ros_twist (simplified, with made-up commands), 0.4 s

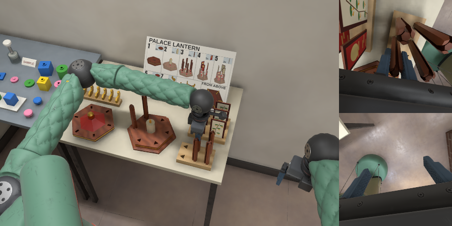R 510 -537 340, 0 0 -100, 0 -100 0, 110. L 677 -137 134, 0 -1 -100, -98 -22 0, 20. Base. Camera -48 -439 1236, 54 33 -78, 50 -87 -2

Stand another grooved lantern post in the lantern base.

right_twist: {linear: {x: 0.000, y: 0.000, z: 0.000}, angular: {x: 0.00, y: 0.00, z: 0.00}}
right_gripper: {position: 0.110}
left_twist: {linear: {x: 0.001, y: 0.000, z: 0.008}, angular: {x: 0.00, y: -0.01, z: 0.00}}
left_gripper: {position: 0.000}
cmd_vel: {linear: {x: 0.000, y: 0.000}, angular: {z: 0.000}}
